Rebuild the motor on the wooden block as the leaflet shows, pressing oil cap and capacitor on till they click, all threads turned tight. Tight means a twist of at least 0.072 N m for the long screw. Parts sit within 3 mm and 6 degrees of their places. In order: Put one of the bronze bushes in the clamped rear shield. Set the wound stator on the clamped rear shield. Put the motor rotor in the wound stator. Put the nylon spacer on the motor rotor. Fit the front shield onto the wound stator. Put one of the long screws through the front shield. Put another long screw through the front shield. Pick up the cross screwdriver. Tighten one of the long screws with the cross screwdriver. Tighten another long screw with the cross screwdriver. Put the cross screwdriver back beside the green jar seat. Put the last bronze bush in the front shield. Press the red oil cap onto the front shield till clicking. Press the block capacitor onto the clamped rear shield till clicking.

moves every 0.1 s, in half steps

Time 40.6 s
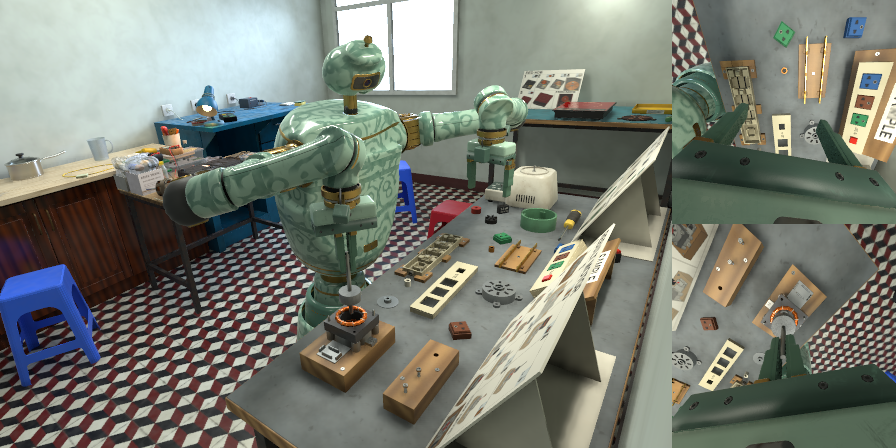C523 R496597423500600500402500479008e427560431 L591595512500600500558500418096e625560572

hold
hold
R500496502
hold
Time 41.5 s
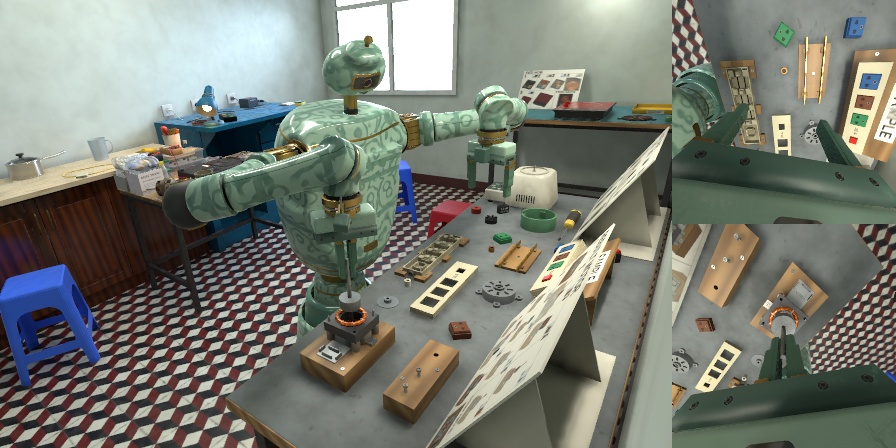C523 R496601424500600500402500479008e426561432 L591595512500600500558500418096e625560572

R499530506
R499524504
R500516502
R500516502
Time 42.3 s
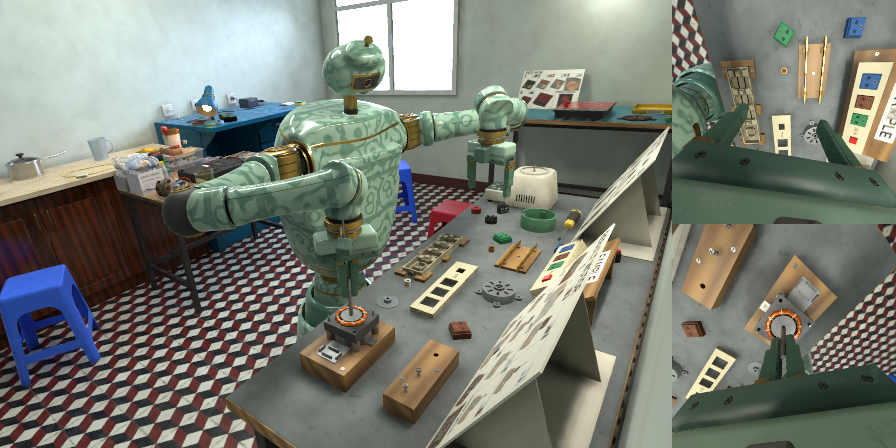C523 R496611424500600500402500479008e425565432 L591595512500600500558500418096e625560572

R500508502
R500504500
hold
hold
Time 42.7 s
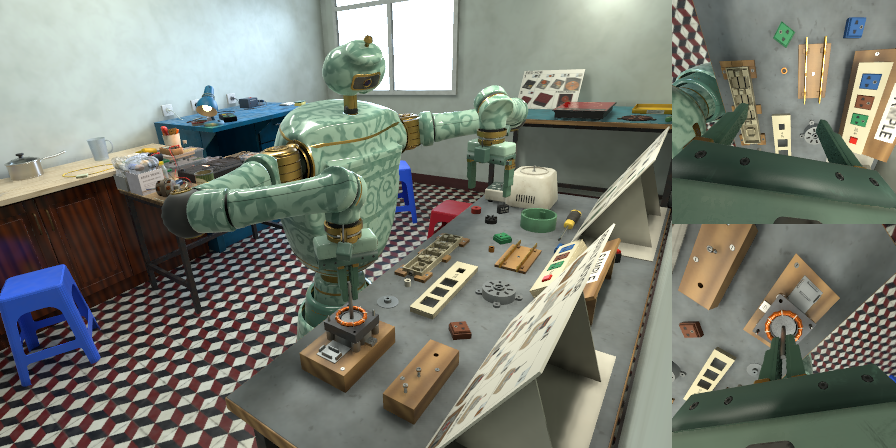C523 R496613424501600500402501478008e425565432 L591595512500600500558500418096e625560572

hold
hold
R500500500500500500527
hold
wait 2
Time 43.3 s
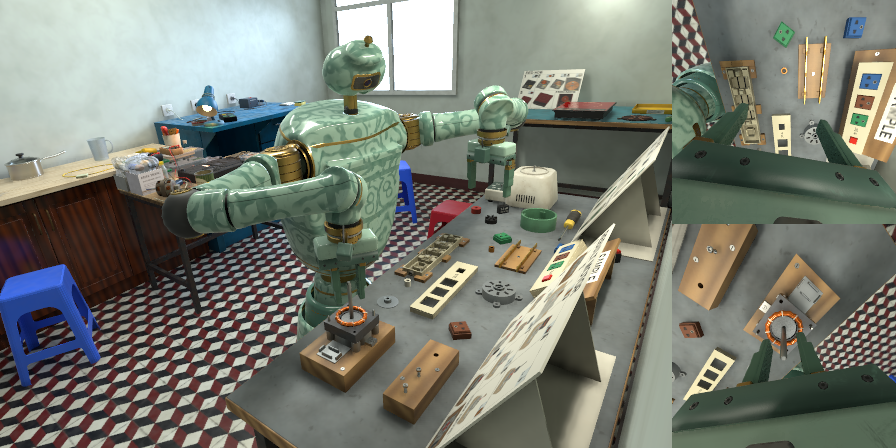C523 R496613424501600500402501478035e425565432 L591595512500600500558500418096e625560572

R498498502
hold
R498488500
R500472500
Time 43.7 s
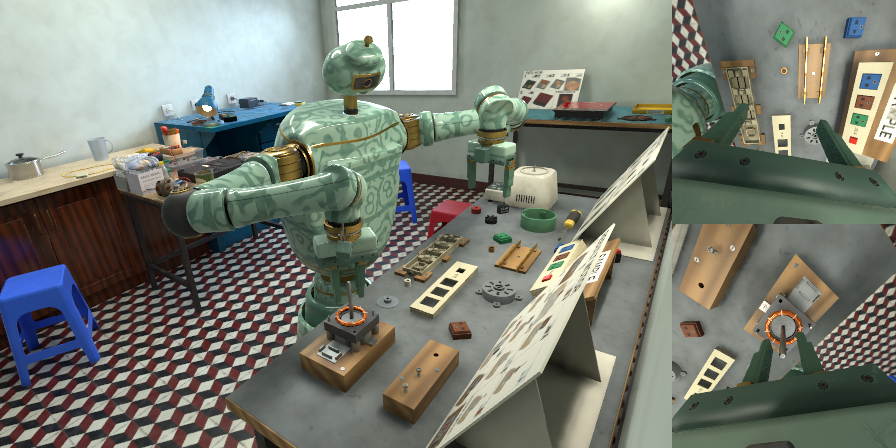C523 R496611424501600500402501478035e425565432 L591595512500600500558500418096e625560572

R501448504500502500500
R503426506
R518434526500510500500
R541470563500524500500
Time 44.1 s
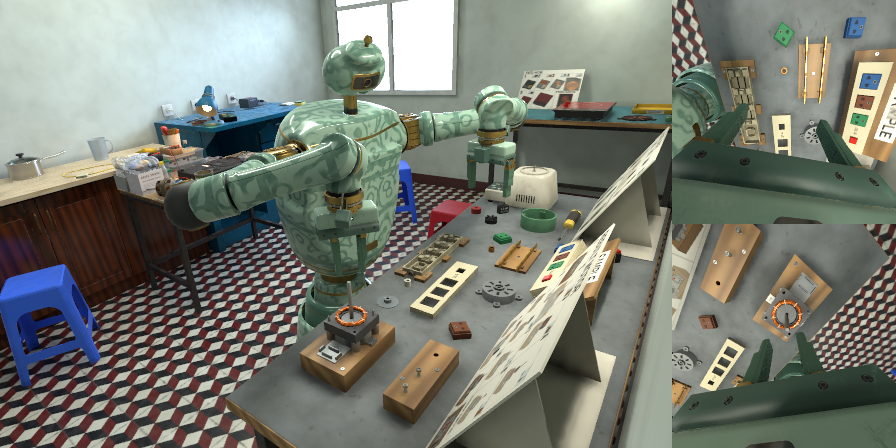C523 R499599428501600500401501484035e427561431 L591595512500600500558500418096e625560572

R557512587500534502500
R559540593500536500500
R557556591500536500500
R557560591500534498500
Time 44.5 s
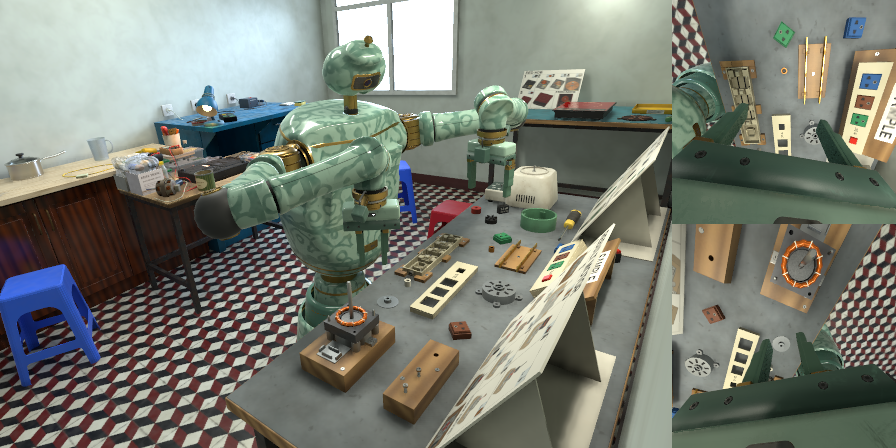C523 R511607447500600499400500510035e442565426 L591595512500600500558500418096e625560572

R557562591502534498500e591538487
R557562591502534498500e596544495
R557560589502534500500
R557560589500534498500
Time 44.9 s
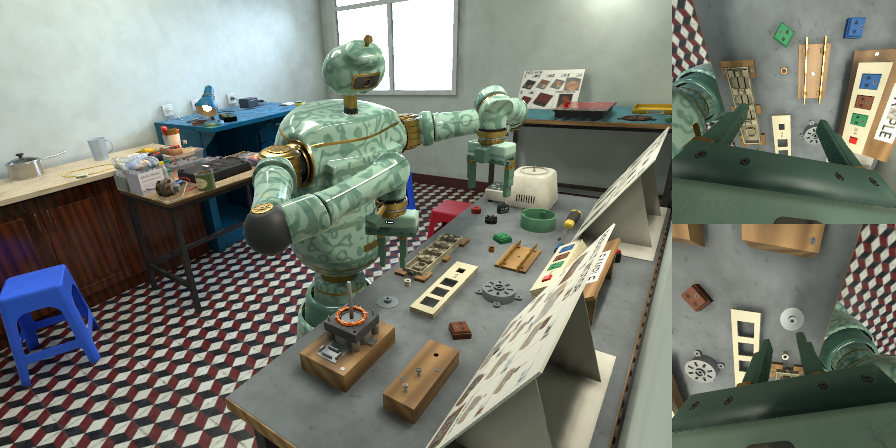C523 R523620465499600499406500534035e462574425 L591595512500600500558500418096e625559572

R552558586500532498500
R547552576502528498500
R537540560502524498500
R526528543502516498500
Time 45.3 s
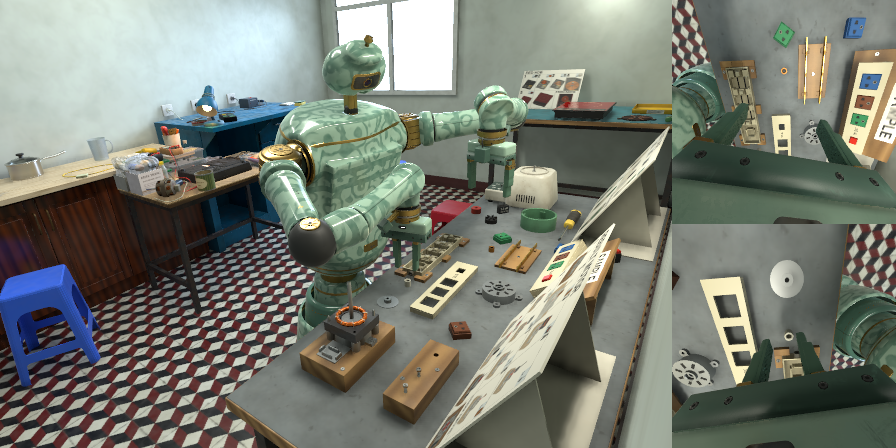C523 R532629478500600499414500550035e481584429 L591595512500600500558500418096e625560572

R514518526500508500500
R506508511500504500500
hold
hold
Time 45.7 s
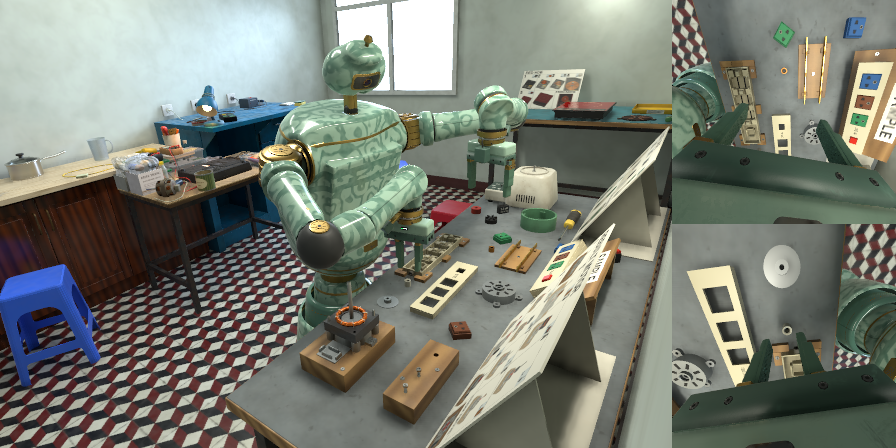C523 R534632482499600499416500554035e484586431 L591595512500600500558500418096e625560572

hold
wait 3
R496514503
R494528503
R492538503
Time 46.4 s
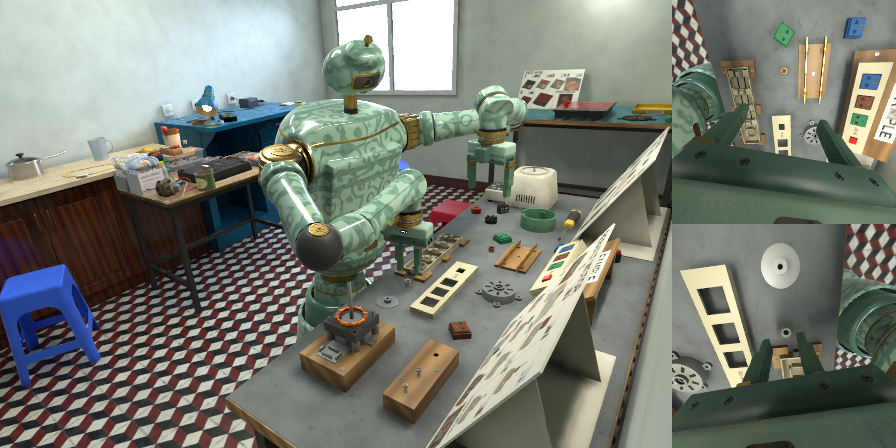C523 R533635482500600500416500554035e483588431 L591595512500600500558500418096e625560572

R494538503
R496530503500500498500
R498520502
hold
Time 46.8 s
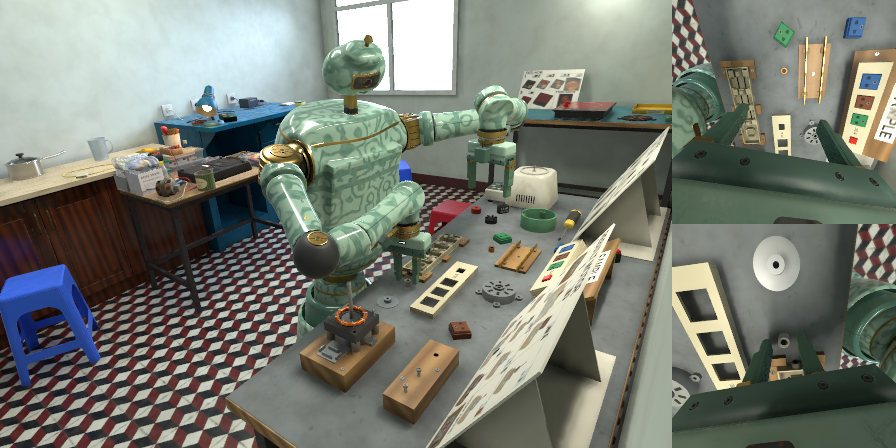C523 R532641482500600500416500554035e482592432 L591595512500600500558500418096e625560572

R500502500
hold
hold
R498500502500500500466
hold
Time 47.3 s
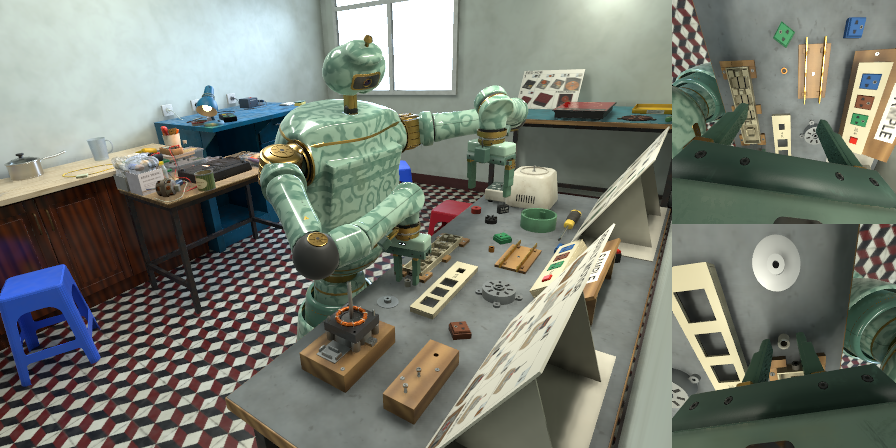C523 R532642482500600500416500554020e482592432 L591595512500600500558500418096e625560572

hold
R500498500
hold
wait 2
R500484500
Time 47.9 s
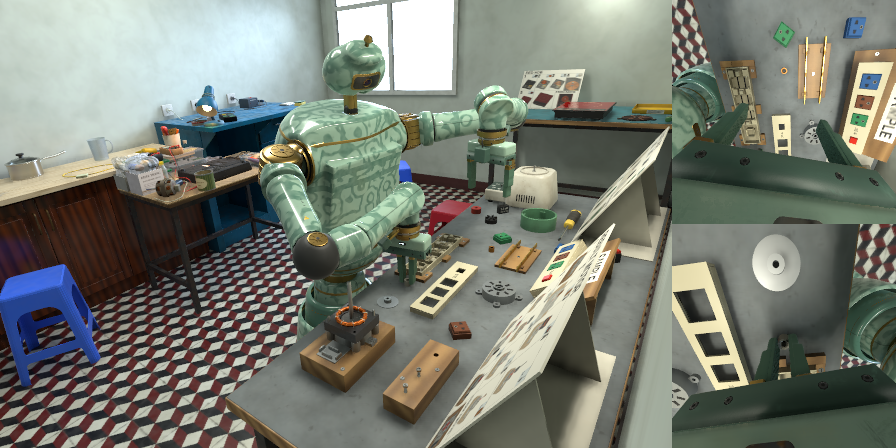C523 R532641482500600500416500554015e482592432 L591595512500600500558500418096e625560572

R498468498
R492448489
R482436474
R469430450
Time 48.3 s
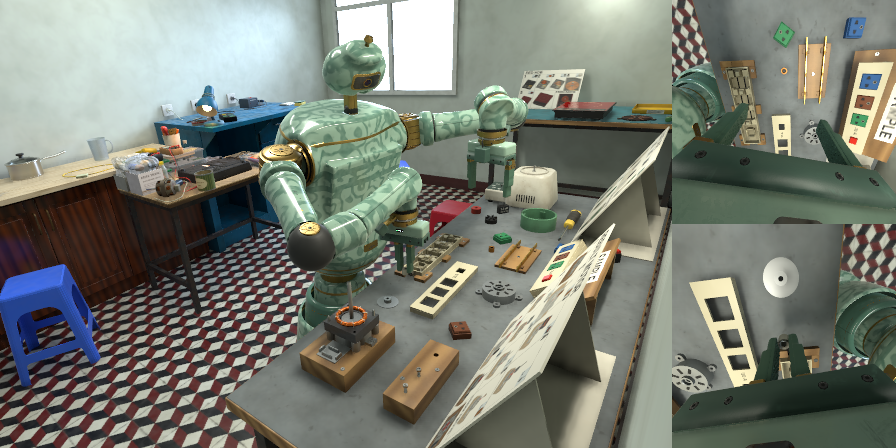C523 R530630478501600500416501554015e480586430 L591595512500600500558500418096e625560572

R456430429
R448432418
R445436413
R445438411500500502500
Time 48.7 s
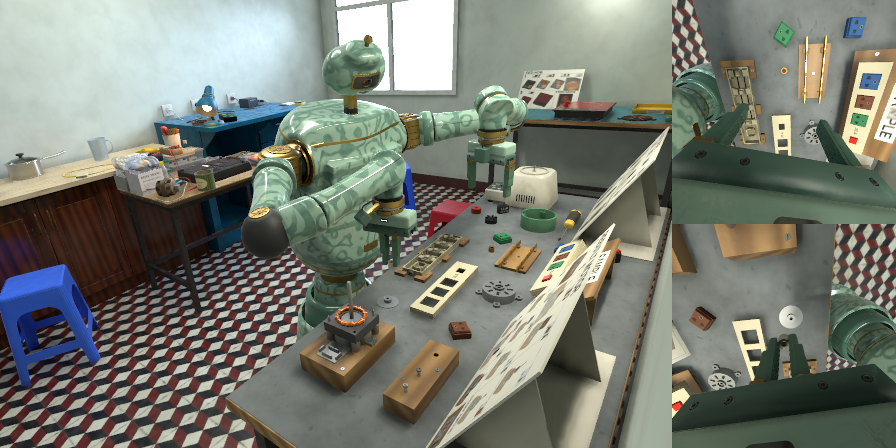C523 R521617463501600500416501554015e461575425 L591595512500600500558500418096e625560572

R445440411
R445440413
R445438411
R445440411
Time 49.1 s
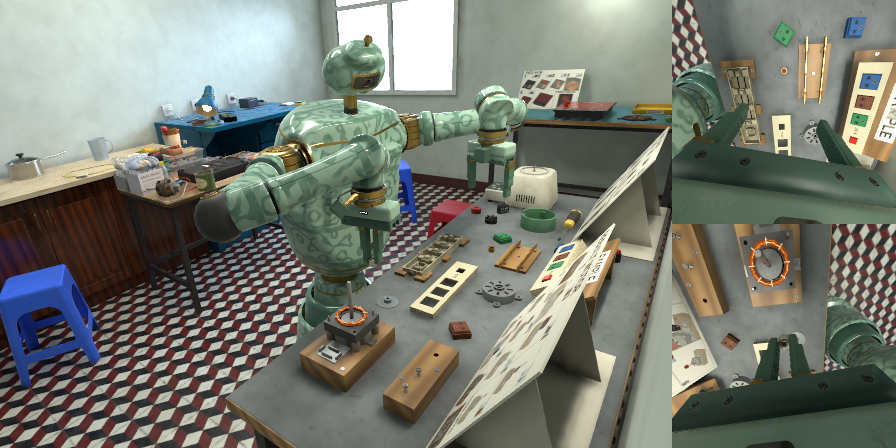C523 R508603442501600500416501554015e441566426 L591595512500600500558500418096e625560572

R445444411
R450458420
R458470433498502502500
R469482450
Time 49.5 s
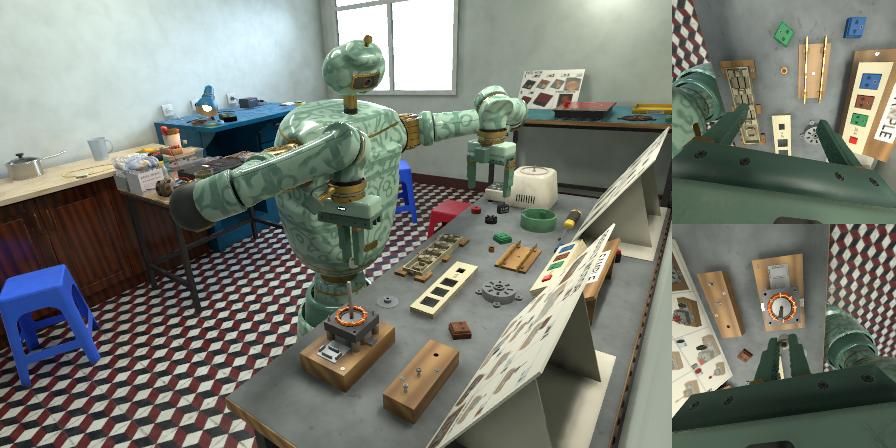C523 R498595427501600500416501554015e430561430 L591595512500600500558500418096e625560572

R479490467
R490498483
hold
hold
hold
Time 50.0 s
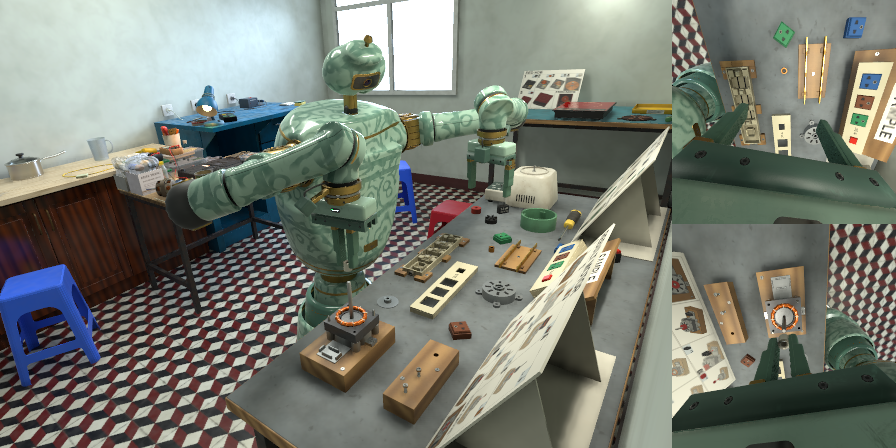C523 R496594424500600500416501554015e428561431 L591595512500600500558500418096e625560572

hold
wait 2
R498514500
R498530498
R498534500
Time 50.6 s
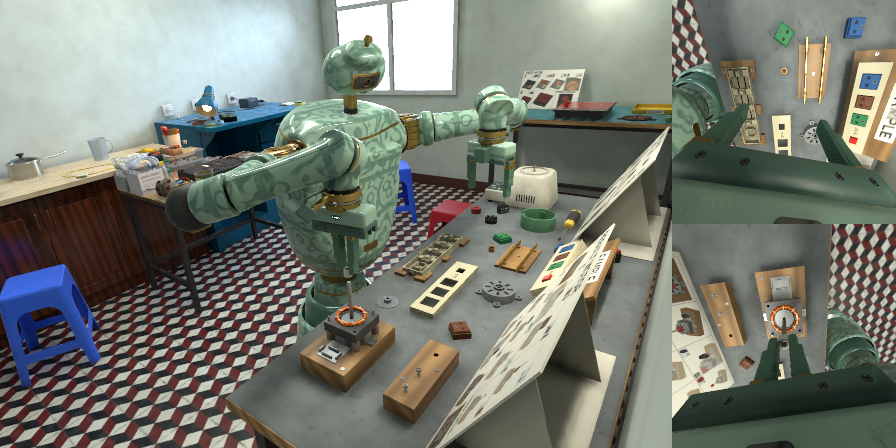C523 R496598423500600500416500554015e427562431 L591595512500600500558500418096e625560572

R498528500
R498526500
R500530500
R500540502
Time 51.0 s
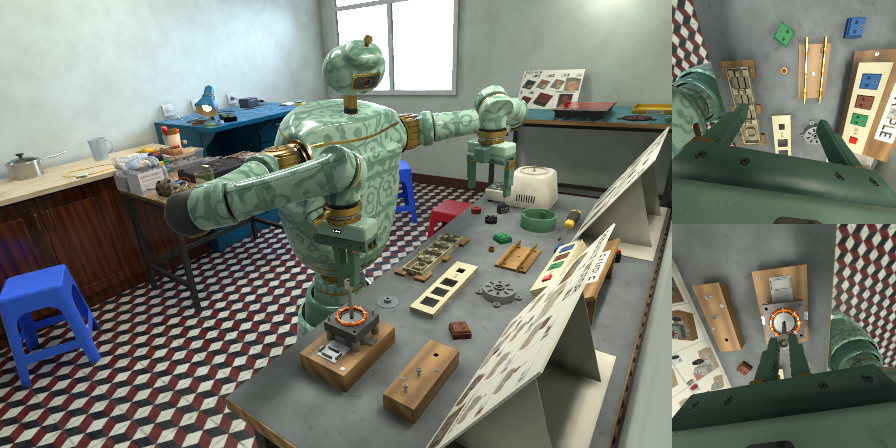C523 R496605423500600500416500554015e426565431 L591595512500600500558500418096e625560572

R498546502
R498550500
R498550500500500500500
R500548500
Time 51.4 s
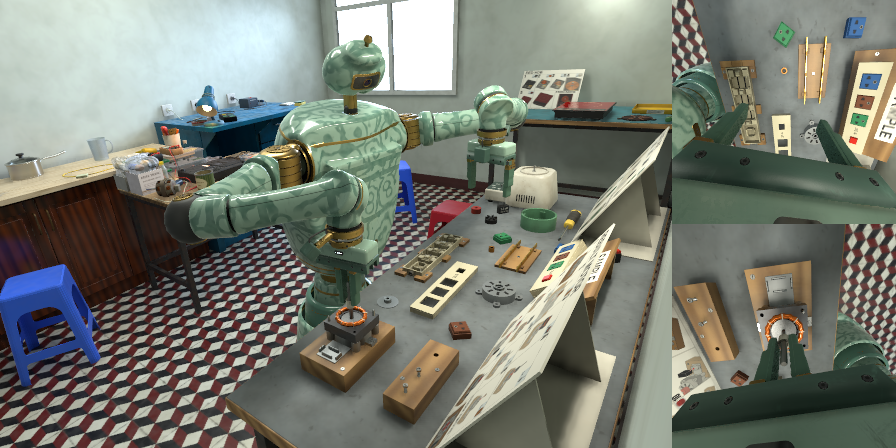C523 R496616423500600500416500554015e425568432 L591595512500600500558500418096e625560572

R500542502
R500530502
R498516500
R498506500
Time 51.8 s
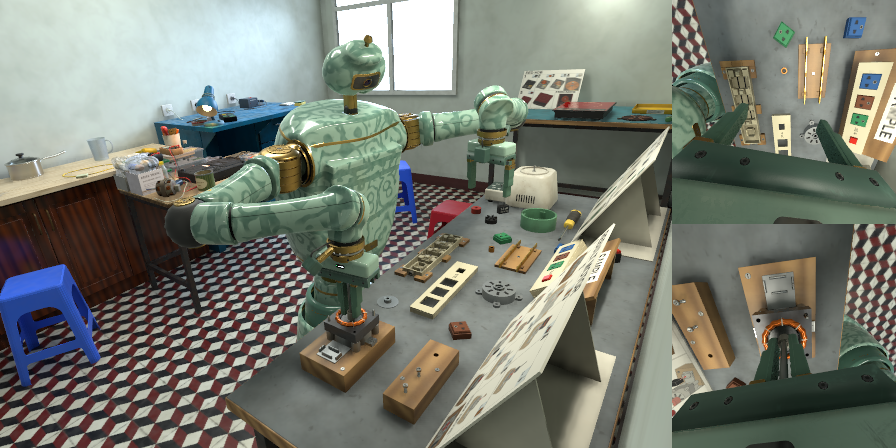C523 R496621423500600500416500554015e425570432 L591595512500600500558500418096e625560572

hold
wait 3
R500502502500498502510
hold
R500500500500500500500
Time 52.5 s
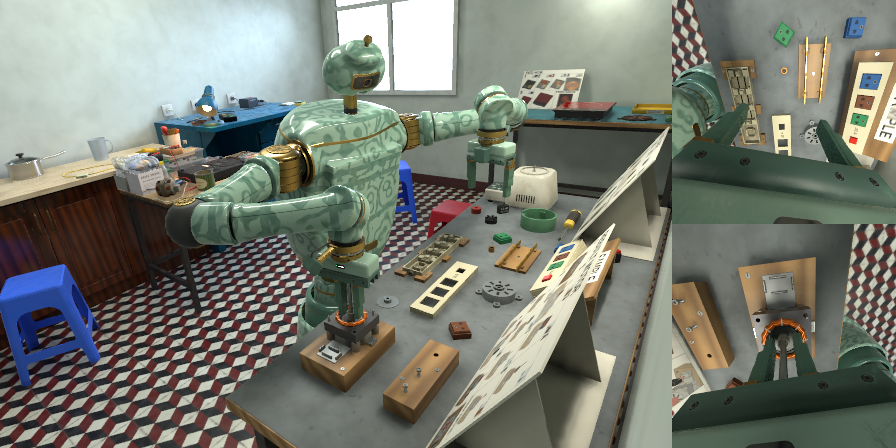C523 R496621424500600500416500554025e425570432 L591595512500600500558500418096e625560572

hold
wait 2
R500490500
R500470500
R500442500
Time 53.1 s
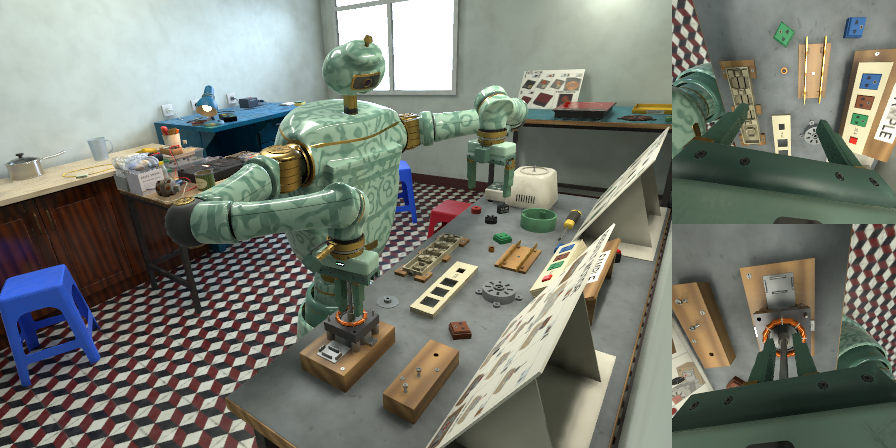C523 R496619423500600500416500554025e425570432 L591595512500600500558500418096e625560572

R500414502
R513406508500496500500
R537414517500490500500
R567446531500480502500
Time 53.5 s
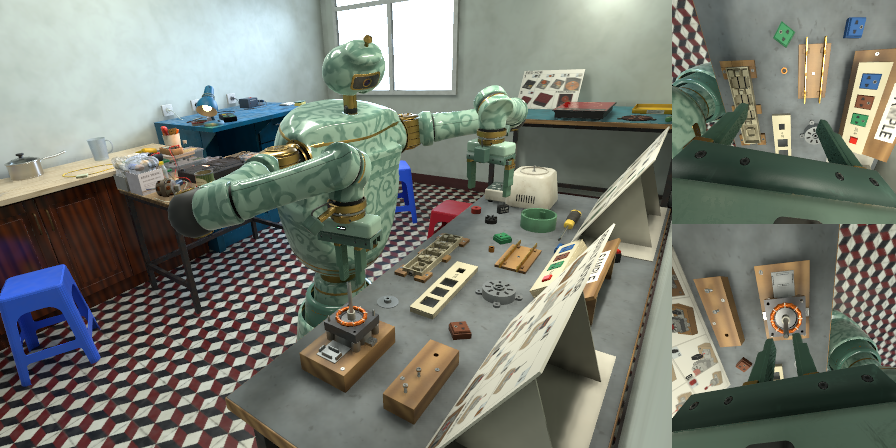C523 R498603424500600500415501552025e430564430 L591595512500600500558500418096e625560572

R595490543500472502500
R608526550502466500500e606502475
R610542549502466500500
R608546550500468498500
